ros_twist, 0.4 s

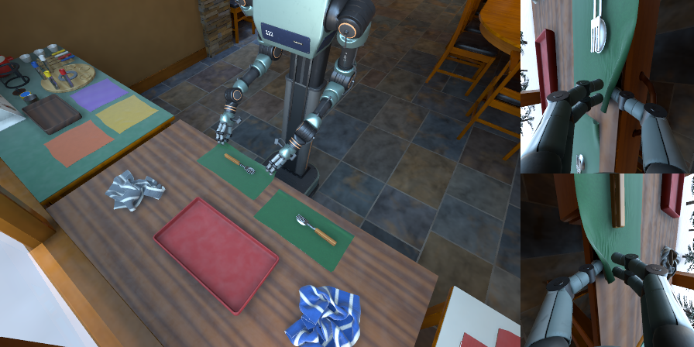R 390 -154 809, 69 23 -69, 71 -1 71, 11, tips 0 -15 146, 12 14 146, -12 14 146. L 393 149 808, 68 -26 -68, -71 1 -71, 8, tips 0 12 144, 12 -13 146, -12 -13 146. Base. Camera 1008 561 1724, -49 -38 -78, -61 79 0

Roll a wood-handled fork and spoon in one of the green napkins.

right_twist: {linear: {x: -0.002, y: 0.000, z: 0.002}, angular: {x: 0.01, y: 0.00, z: 0.01}}
right_gripper: {position: 0.012}
right_thumb: {thumb_x: 0.000, thumb_y: 0.000, thumb_z: 0.000}
right_index: {index_x: 0.000, index_y: 0.000, index_z: 0.000}
right_middle: {middle_x: 0.000, middle_y: 0.000, middle_z: 0.000}
left_twist: {linear: {x: 0.000, y: 0.000, z: 0.000}, angular: {x: 0.00, y: 0.00, z: 0.00}}
left_gripper: {position: 0.012}
left_thumb: {thumb_x: 0.000, thumb_y: 0.000, thumb_z: 0.000}
left_index: {index_x: 0.000, index_y: 0.000, index_z: 0.000}
left_middle: {middle_x: 0.000, middle_y: 0.000, middle_z: 0.000}
cmd_vel: {linear: {x: 0.000, y: 0.000}, angular: {z: 0.000}}
